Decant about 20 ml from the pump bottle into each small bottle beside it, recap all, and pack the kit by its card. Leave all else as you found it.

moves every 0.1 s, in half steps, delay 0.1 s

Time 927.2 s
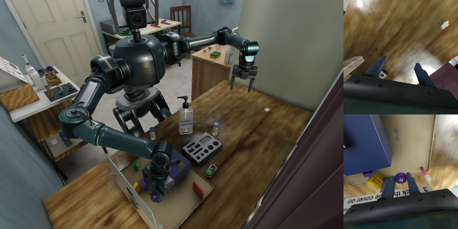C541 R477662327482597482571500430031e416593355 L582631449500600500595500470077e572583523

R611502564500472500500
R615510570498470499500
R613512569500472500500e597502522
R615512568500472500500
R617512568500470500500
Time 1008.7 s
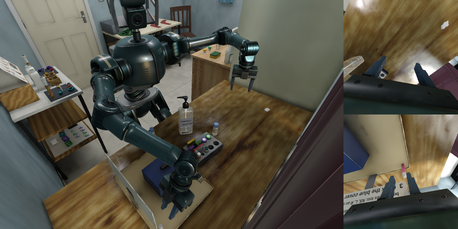C541 R484661307469591473567500426031e438590359 L582632449500600500595500470077e572583523

R495500492497496501500
R502500501
hold
R499504497500500500497
R496516494500500500496
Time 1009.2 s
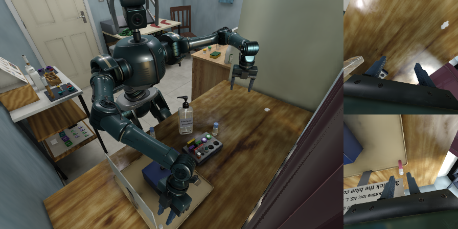C541 R483662306469591471569500427027e438590358 L582632449500600500595500470077e572583523

R489532489
R484546485500500500497
R484544485
R492524493500500500497
hold
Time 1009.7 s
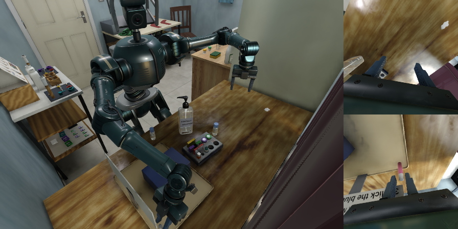C541 R480670303469591471568500427021e438595359 L582632449500600500595500470077e572583523

hold
R500500500498500499497
hold
R500500500500500500497
hold
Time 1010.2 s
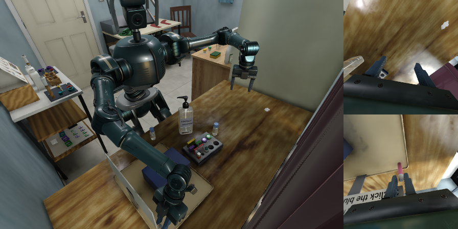C541 R480670303470591471568499427015e438595358 L582632449500600500595500470077e572583523

R500500500500500500497
R500500500
hold
hold
hold
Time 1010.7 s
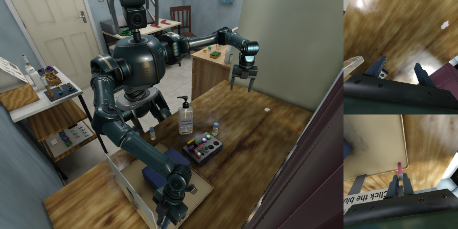C541 R480670303470591471568499427013e438595358 L582632449500600500595500470077e572583523

hold
R502496501
R503492503
R507488505
R506486507
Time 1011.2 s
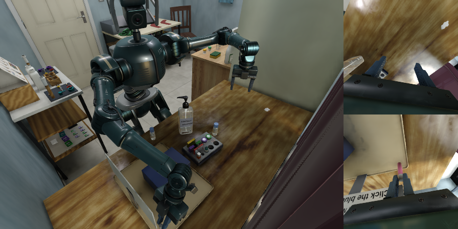C541 R481669304470591471568499427013e438594358 L582632449500600500595500470077e572583523

R508482507
R512476513
R531476542
R552480576500502500500
R565480600e532472512
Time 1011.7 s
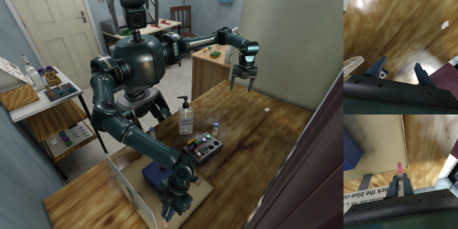C541 R489663315469591471568499427013e439590359 L582632449500600500595500470077e572583523

R566478609500504500500
R563478610
R562478612502504501500
R562478612502504501500
R563476614500504500500
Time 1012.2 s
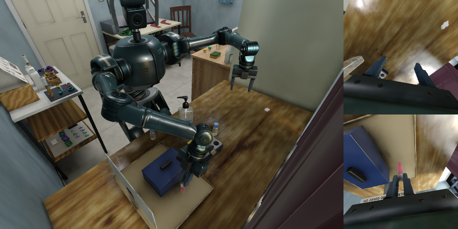C541 R504657341468591472566500425013e450585364 L582632449500600500595500470077e572583523

R562476612500504500500
R563478610500504500500
R565478610500504500500
R563482610
R558496606500504500500
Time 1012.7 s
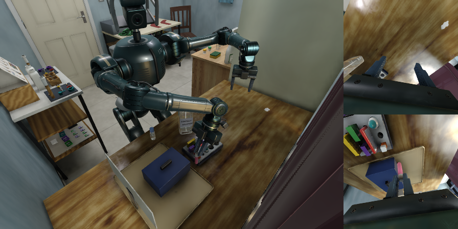C541 R520651371467590472564499423013e466583376 L582632449500600500595500470077e572583523

R550516592
R534544558
R514564525
R503548503
R500520500
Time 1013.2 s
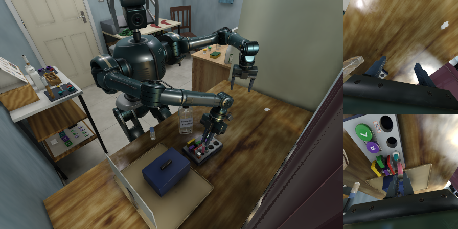C541 R528661384466590473562500422013e475591385 L582632449500600500595500470077e572583523

R501500498501500498500
hold
hold
R497502501
R497504501501500498500
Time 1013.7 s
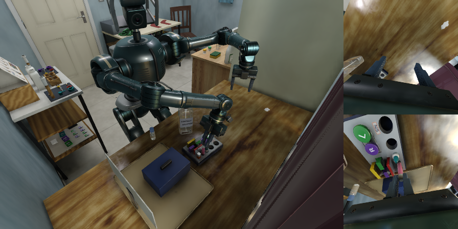C541 R527662384467591473562500422013e475590384 L582632449500600500595500470077e572583523

R498508499
R498512499
R500512500
R500512500
R500512500
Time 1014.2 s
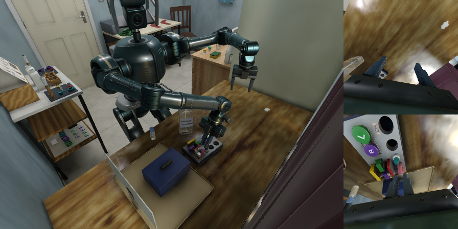C541 R527664384468591474562499422013e475592384 L582632449500600500595500470077e572583523

R500512500
R500512500
R500512500
R500512500
R500512500
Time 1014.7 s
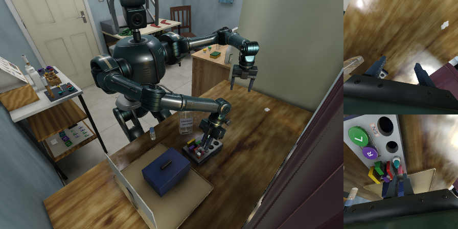C541 R527667384468591474562499422013e475594384 L582632449500600500595500470077e572583523

R500512500
R500512500
R500510500
R500506500
hold
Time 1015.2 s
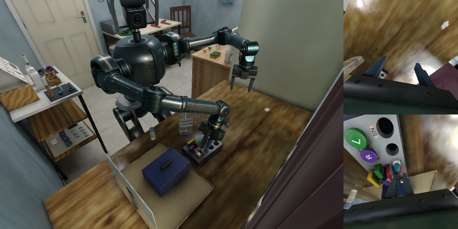C541 R527670384468591474562499422013e475595385 L582632449500600500595500470077e572583523

hold
hold
R500500500501500498507 L480516484500518500496
R500496500 L459536467500536500490
R495474496 L441552452500552500500
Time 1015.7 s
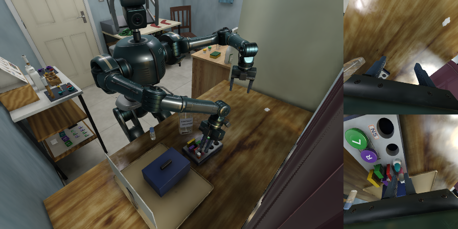C541 R527670384468591474562499422020e475595384 L578635446500600500591500458068e572584521

R485454490500502500500e486464482 L433560445500562500493
R452452469500512500500e459454456 L427562440500566500500
R416464446501524503500 L425564439500568500493
R392476431502530501500 L425562439500568500500e497520430
R388482429500530500500 L428560442500564500496e493520429
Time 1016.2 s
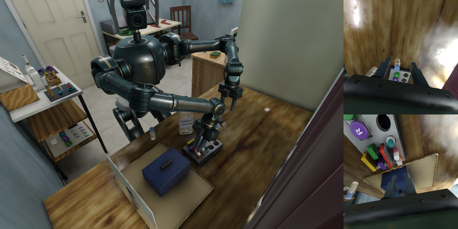C541 R512660374465591478551499414020e462585372 L560651431500600500553500415054e573590505

R386484429500532500500 L436556448500556500500e491522434
R390486430501532503500 L449546459500546500500e489518444
R388486429501530503500 L473526477500526500500e494510472
R390484430500530500500 L490508492
R389484432500530500500 L500498500498500499500
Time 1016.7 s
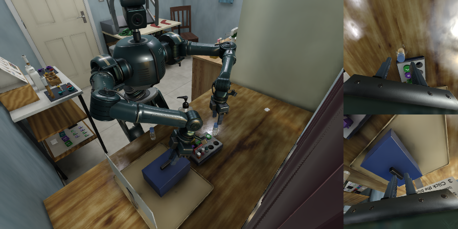C541 R483656355461591489526499403020e434581358 L549661422500600501522501402050e571594493

R393486433499530502500 L500498500
R407496441501526503500
R432504455500518500500
R462506475500510500500
R486502491
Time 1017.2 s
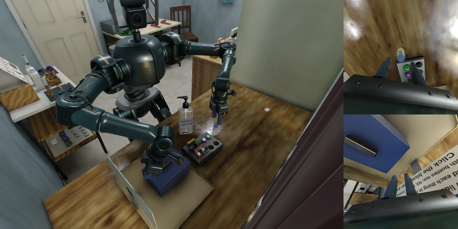C541 R463655342460591497506500400020e414581356 L549660422500600500522500402050e571594493

R500500500499500502500
hold
L500502500
R500500500 L500512500
L502524501
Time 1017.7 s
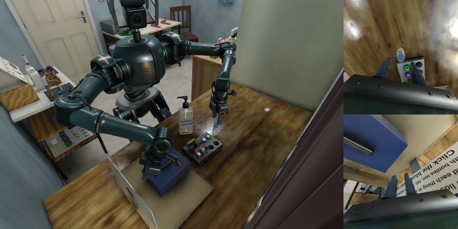C541 R462655342459591497506499400020e415581356 L549662422500600500522500402050e571594493

L502530501
L502532501
L500532500
L500530500
L500520500
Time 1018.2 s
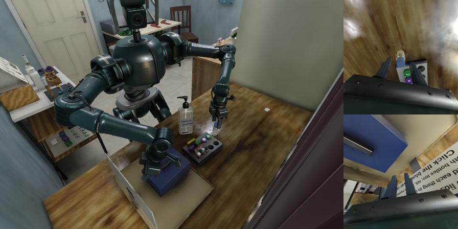C541 R462655342459591497506499400020e415581356 L549669422500600500522500402050e570598493

hold
hold
L500498500500500500468
hold
hold
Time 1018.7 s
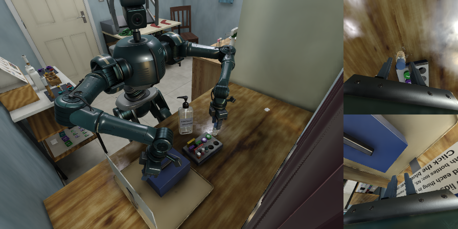C541 R463655342459591497506499400020e415581356 L549670422500600500522500402035e570599493

L500500500
hold
hold
hold
hold
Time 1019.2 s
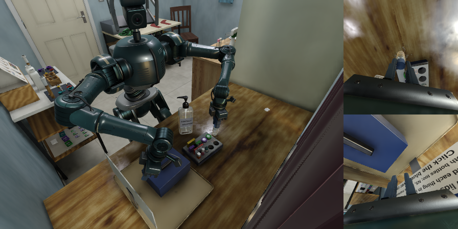C541 R463655342459591497506499400020e415581356 L549670422500600500522500402023e570599493

L500478500
L500454500
L498436495
L493434485500496500500
L477444448499478502500
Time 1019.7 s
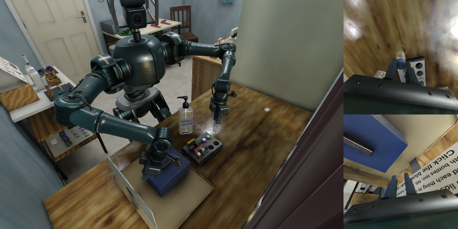C541 R463655342459591497506499400020e415581356 L549659421500600500523500403023e570594492

L461462410500456500500
L451480387500444500500
L450494389500444500500
L464524420500462500500
L481550454498482499500
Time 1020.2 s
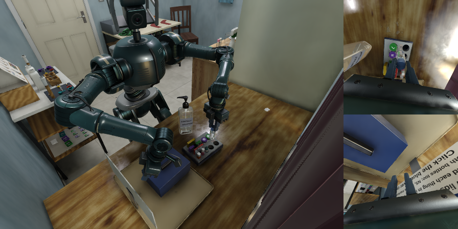C541 R462655342459591497506499400020e415581356 L538655397500600501560501420023e559593468

L494544483
L500518496
L502502501500500500500
hold
hold
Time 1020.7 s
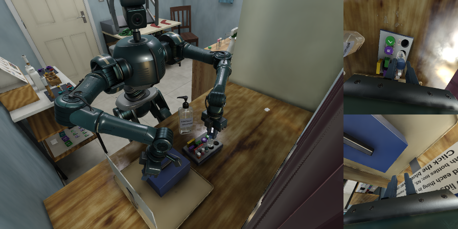C541 R463655342459591497506499400020e415581356 L537661395500600500562500422023e558596466

L501500496
L505502493
L505506491
L504508495
L501510498
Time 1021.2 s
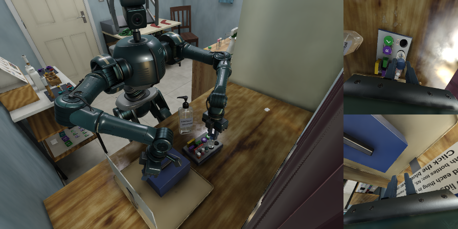C541 R463655342459591497506499400020e415581356 L538662393500600500562500421023e557597465

L498512499
L498512499
L500512500
L500512500
L500512500
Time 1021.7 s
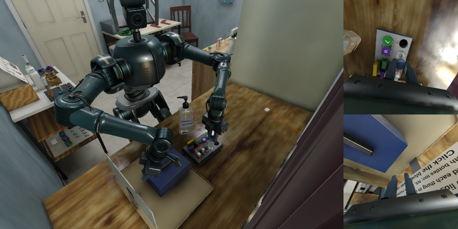C541 R463655342459591497506499400020e415581356 L538665393500600500562500421023e557598465

L500512500
L500512500
L500512500
L500512500
L500512500
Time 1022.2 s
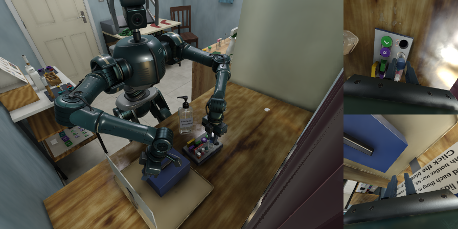C541 R463655342459591497506499400020e415581356 L538668393500600500562500421023e556600465

L500510500
hold
hold
hold
hold
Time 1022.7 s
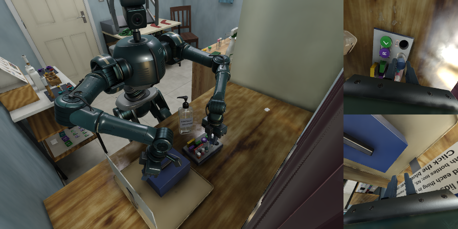C541 R463655342459591497506499400020e415581356 L538669393500600500562500421023e556601465

hold
hold
hold
hold
hold
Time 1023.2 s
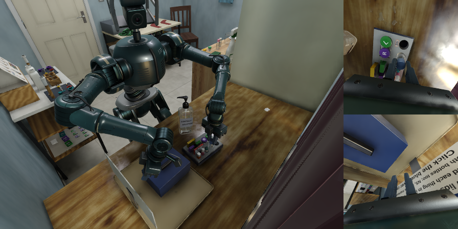C541 R463655342459591497506499400020e415581356 L538669393500600500562500421023e556601465

hold
L500500500500500500513
hold
hold
hold
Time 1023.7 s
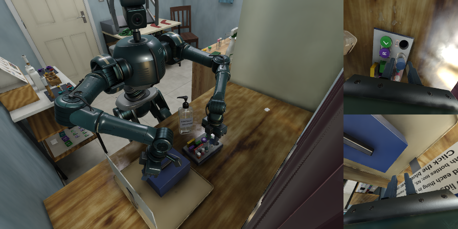C541 R463655342459591497506499400020e415581356 L538669393500600500562500421036e556601465

L500496500
L499476502
L499454502
L495436502e506458502
Re502496501 L483430504500502500503e503456503
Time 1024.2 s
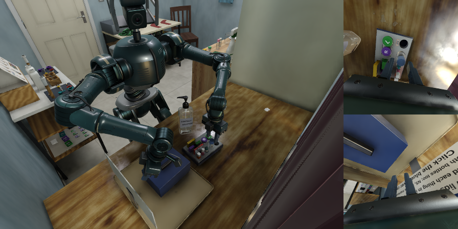C541 R463655342459591497506499400020e415582356 L537659394500600500562500421037e557596465

L445446515500520500500
L406468528500538500500
L383486537500548500500
L379490537500548500504
L379494537502548501500
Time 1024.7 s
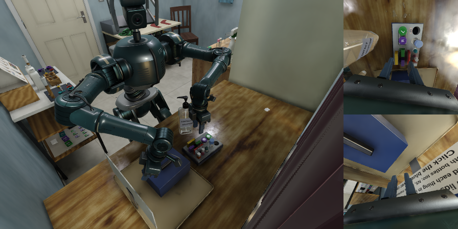C541 R462655342459591497506499400020e415581356 L515652401500600500535499406043e556591464

L376494538502548501503
L379494537500548500500
L379494537500548500500
L379494537502546501500
L379496537502546501504
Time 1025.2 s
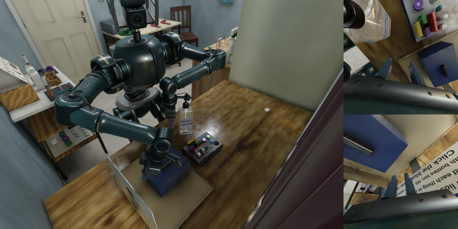C541 R463655342459591497506499400020e415581356 L483651411501600500492500400046e544590453

L383504537500548500500
L393518534500546500500
L429544522501528503500
L467560509
L493544502499500502500
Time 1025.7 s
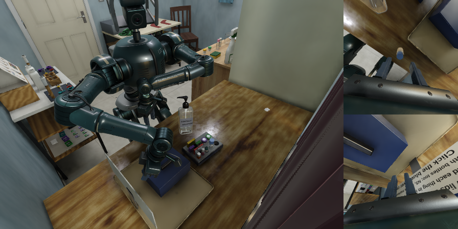C541 R463655342459591497506499400020e415581356 L460659418500600501463501407050e531594443

hold
hold
hold
hold
L500500500
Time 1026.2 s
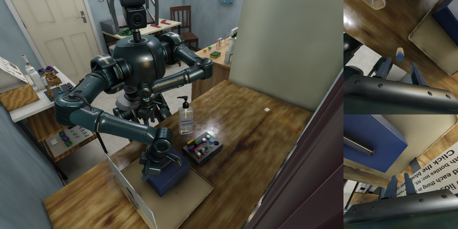C541 R463655342459591497506499400020e415581356 L461660418500600500463500407050e531595443

L502506501
L504518501
L505528504501500498500
L503532503
L502534501
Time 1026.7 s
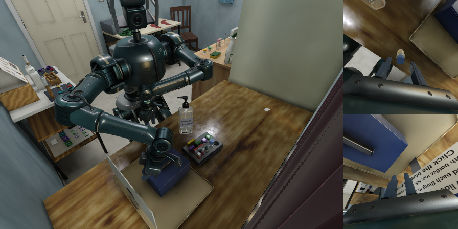C541 R462655342459591497506499400020e415581356 L461666418501600500463500407050e530597444

L500534500
L500526500
hold
hold
hold
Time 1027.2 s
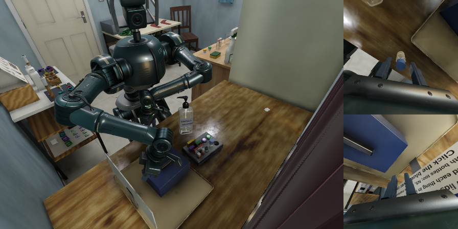C541 R463655342459591497506499400020e415581356 L461670418501600500463501407050e530599444

L500500500500500500468
hold
hold
hold
hold
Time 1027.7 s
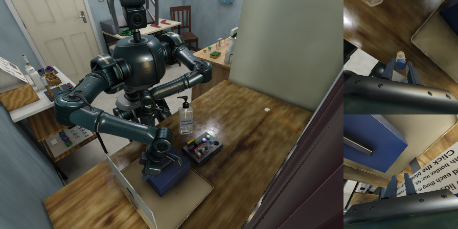C541 R463655342459591497506499400020e415581356 L461670418501600500463500407023e530599444

hold
hold
hold
hold
hold
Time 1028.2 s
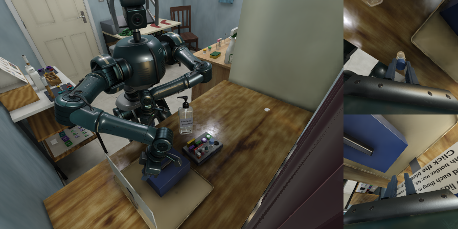C541 R463655342459591497506499400020e415581356 L461670418501600500463501407023e530599444

L500470500
L500438500
L500416500
L502410501
L504408500
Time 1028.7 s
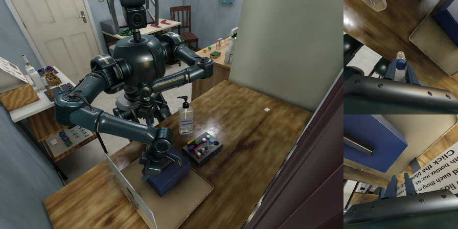C541 R463655342459591497506499400020e415581356 L461655418501600500463500407023e531592444

L516414498500504500500
L556442487500520500500
L598472478500536500500
L624490472500544500500
L628498472500546500500
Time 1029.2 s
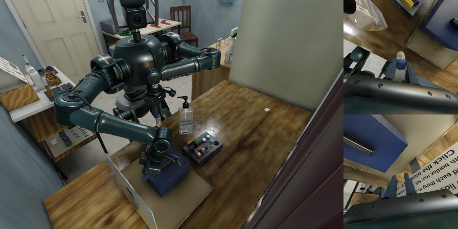C541 R463655342459591497506499400020e415581356 L479641414500600500444500417023e544586452

L628500472501548498500
L628500472501548498500
L627500471500546500500
L628500472500546500500
L627500471500546500500
